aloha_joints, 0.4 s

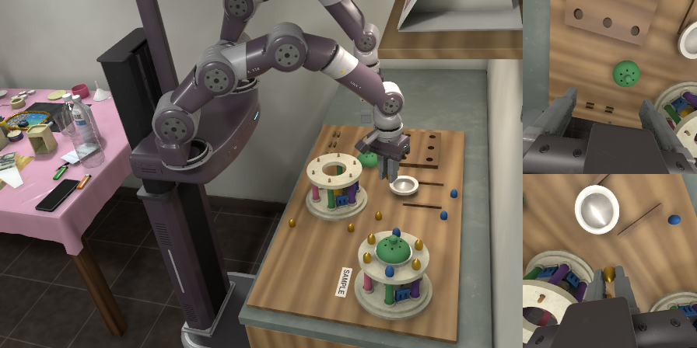R joints -19 49 17 68 0 46 -45, 537 -29 123, 0 0 -100, 90 -44 0, 17. L joints 4 21 29 95 0 36 0, 447 219 170, 0 0 -100, 6 -100 0, 94. Torso joints 806. Base. Camera 673 -1109 944, -34 74 -58, 94 31 -14
[0.075, 0.360, 0.505, 1.652, -0.003, 0.625, -0.007, 1.00, -0.326, 0.853, 0.292, 1.179, -0.005, 0.811, -0.787, 0.18, 0.806, 0.000, 0.000, 0.000]

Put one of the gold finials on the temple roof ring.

[0.074, 0.362, 0.504, 1.649, -0.004, 0.625, -0.006, 1.00, -0.433, 0.559, 0.380, 1.465, 0.002, 0.741, -0.795, 0.11, 0.805, 0.000, 0.000, 0.000]
